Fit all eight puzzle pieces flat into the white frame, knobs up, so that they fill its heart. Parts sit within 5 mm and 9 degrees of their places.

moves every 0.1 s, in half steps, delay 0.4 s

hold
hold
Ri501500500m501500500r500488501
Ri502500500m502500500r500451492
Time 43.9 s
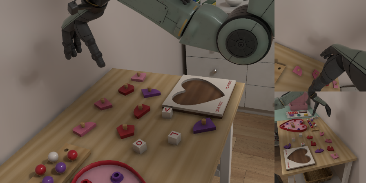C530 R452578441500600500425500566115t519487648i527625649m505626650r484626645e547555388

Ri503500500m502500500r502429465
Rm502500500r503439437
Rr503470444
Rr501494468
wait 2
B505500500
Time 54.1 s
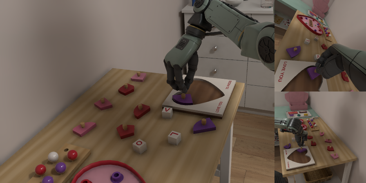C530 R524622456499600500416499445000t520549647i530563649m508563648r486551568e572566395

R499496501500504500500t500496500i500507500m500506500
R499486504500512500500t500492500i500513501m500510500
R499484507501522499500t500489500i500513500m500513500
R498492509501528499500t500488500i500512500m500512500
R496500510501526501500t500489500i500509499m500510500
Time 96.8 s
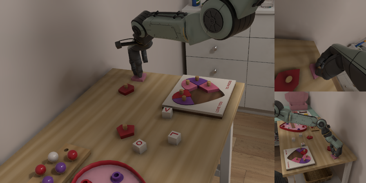C530 R485631514500600500477500597005t519541649i531564650m508566650r487549579e546553418

Rr500500497
hold
Rr500501497
hold
hold
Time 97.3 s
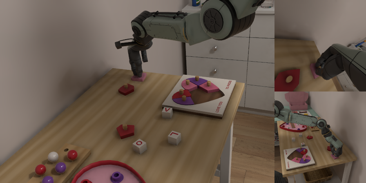C530 R485631514500600500477500597004t519543648i531564650m508566650r487549573e546553418

R501476499
R507454493500504500500
R521446476500512500500
R537448458500520500500t501507498i499495498r500501499
R552458442500530500500t501508498m500496498r500501498
R566474425499538499500r500501498
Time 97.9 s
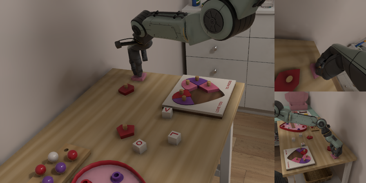C530 R485627514500600500477500597004t519543648i531564651m508566650r487550571e548555416

R577488416499542499500r500501498
R580498413499544499500
R581502412499544499500
R580502413497546497500
R578502412497546497500
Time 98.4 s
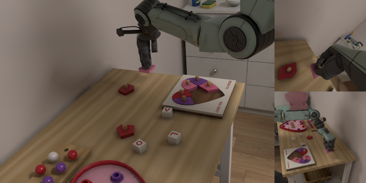C530 R499616498499600501504499600003t519543648i531563650m508566650r486551569e559563399

R580502413499544499500
R577504416499542499500
R571506424497540497500
R557516439497532497500
R543528455499524499500
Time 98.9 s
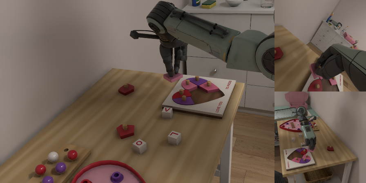C530 R521616474499600501545500589003t519543648i531563650m508566650r486551568e573567381

R524532473499514499500
R509532490t501506499i499497499m500497499
R501524499r500500501
hold
Rr500499502
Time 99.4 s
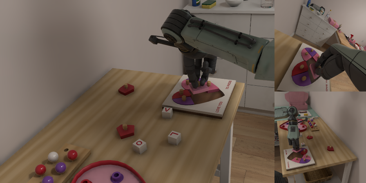C530 R537620457499600501570500572003t519543648i531563650m508566650r486551568e582567372

hold
hold
R501500499500502500500
R501502499
R501506499500502500500
R501510499
